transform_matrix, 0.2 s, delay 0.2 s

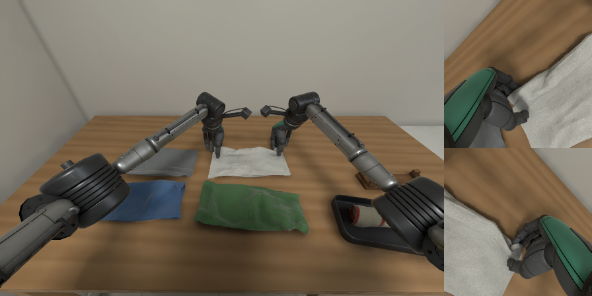R 638 -209 888, -28 0 -96, 96 6 -28, 27, tips 15 26 125, 21 67 126, 4 68 126, -13 68 121, -28 69 109. L 626 15 887, -28 0 -96, -96 2 28, 26, tips 15 -26 124, 21 -68 125, 4 -67 125, -13 -68 122, -28 -70 109. Base. Head 0 35. Camera 129 0 1337, 76 0 -65, 0 -100 0
right matrix: -0.062 0.959 -0.278 0.638 0.998 0.064 -0.004 -0.209 0.014 -0.277 -0.961 0.888; gripper: 0.027; thumb: 0.015 0.026 0.125; index: 0.021 0.067 0.126; middle: 0.004 0.068 0.126; ring: -0.013 0.068 0.121; little: -0.028 0.069 0.109
left matrix: -0.017 -0.961 -0.277 0.626 -1.000 0.016 0.003 0.015 0.001 0.277 -0.961 0.887; gripper: 0.026; thumb: 0.015 -0.026 0.124; index: 0.021 -0.068 0.125; middle: 0.004 -0.067 0.125; ring: -0.013 -0.068 0.122; little: -0.028 -0.070 0.109
base: 0.000 0.000 0.000
head: 0.000 0.618

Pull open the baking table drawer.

right matrix: -0.064 0.973 -0.224 0.645 0.998 0.064 -0.004 -0.210 0.010 -0.223 -0.975 0.887; thumb: 0.015 0.025 0.124; middle: 0.004 0.068 0.125; little: -0.028 0.070 0.109
left matrix: -0.017 -0.973 -0.230 0.636 -1.000 0.017 0.003 0.014 0.001 0.230 -0.973 0.887; thumb: 0.015 -0.026 0.125; little: -0.027 -0.070 0.109
head: 0.002 0.618
